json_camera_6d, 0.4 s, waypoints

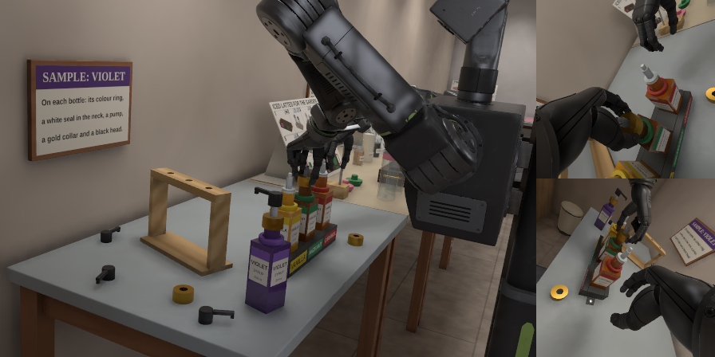R 170 -33 1360, -10 97 24, -77 8 -63, 37, tips 13 15 104, 20 64 105, 5 64 105, -9 34 56, -18 33 50. L 82 0 1183, -9 97 23, 50 25 -83, 30, tips 13 -17 104, 20 -60 105, 5 -60 105, -8 -34 50, -18 -33 45. Base. Camera 1249, 9 -97 -24
{"right": {"position": [0.170, -0.033, 1.360], "rotation": [0.632, 0.245, -0.735, -0.769, 0.080, -0.634], "gripper": 0.037, "thumb": [0.013, 0.015, 0.104], "index": [0.020, 0.064, 0.105], "middle": [0.005, 0.064, 0.105], "ring": [-0.009, 0.034, 0.056], "little": [-0.018, 0.033, 0.050]}, "left": {"position": [0.082, 0.000, 1.183], "rotation": [0.862, -0.038, 0.506, 0.499, 0.246, -0.831], "gripper": 0.030, "thumb": [0.013, -0.017, 0.104], "index": [0.020, -0.060, 0.105], "middle": [0.005, -0.060, 0.105], "ring": [-0.008, -0.034, 0.050], "little": [-0.018, -0.033, 0.045]}, "base": [0.000, 0.000, 0.000]}

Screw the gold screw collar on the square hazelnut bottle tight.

{"right": {"position": [0.170, -0.033, 1.360], "rotation": [0.632, 0.246, -0.735, -0.769, 0.081, -0.634], "gripper": 0.037, "thumb": [0.013, 0.015, 0.104], "index": [0.020, 0.064, 0.105], "middle": [0.005, 0.064, 0.105], "ring": [-0.009, 0.034, 0.056], "little": [-0.018, 0.033, 0.050]}, "left": {"position": [0.082, -0.001, 1.183], "rotation": [0.645, -0.125, 0.754, 0.759, 0.216, -0.614], "gripper": 0.036, "thumb": [0.013, -0.015, 0.104], "index": [0.020, -0.064, 0.105], "middle": [0.005, -0.063, 0.105], "ring": [-0.009, -0.034, 0.050], "little": [-0.017, -0.033, 0.045]}, "base": [0.000, 0.000, 0.000]}
